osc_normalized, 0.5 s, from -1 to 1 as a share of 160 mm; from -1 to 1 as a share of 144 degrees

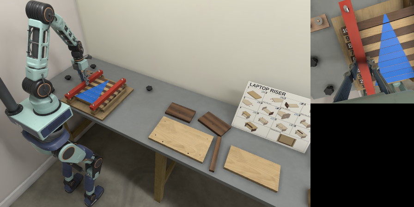R 393 85 93, 0 0 -100, 0 -100 0, 31. Base. Camera -403 -927 991, 64 34 -68, 48 -87 2

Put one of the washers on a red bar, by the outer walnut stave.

[0.000, 0.000, 0.000, 0.000, 0.000, 0.000, 0.39, 0.000, 0.000, 0.000]
